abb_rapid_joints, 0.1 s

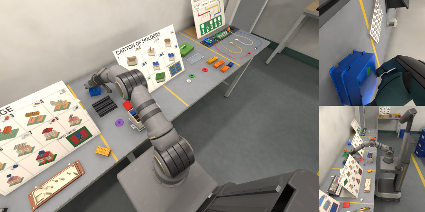R joints 7 59 8 67 -114 -21 36, 716 42 833, 60 -23 -77, 36 93 0, 39, tips 13 3 105, 13 73 105, 5 37 60. Torso joints 505. Base. Head -40 55. Camera -4 112 1467, 44 -37 -82, -64 -77 0
MoveAbsJ [6.6,58.6,7.7,66.5,-113.8,-21.5,35.7], vmax, fine, tool0;
g_MoveTo 38.8;
Set_thumb [12.9,3.4,104.5];
Set_index [12.6,73.0,105.4];
Set_middle [5.3,36.5,60.1];
Set_torso [505.0];
Set_base [0.0,0.0,0.0];
Set_head [-40.0,54.9];

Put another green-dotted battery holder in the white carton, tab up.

MoveAbsJ [5.9,56.2,6.6,67.8,-114.8,-22.2,37.9], vmax, fine, tool0;
g_MoveTo 35.9;
Set_thumb [12.9,5.2,104.6];
Set_index [12.6,70.9,105.4];
Set_middle [5.3,36.5,60.0];
Set_base [0.1,-0.1,0.0];
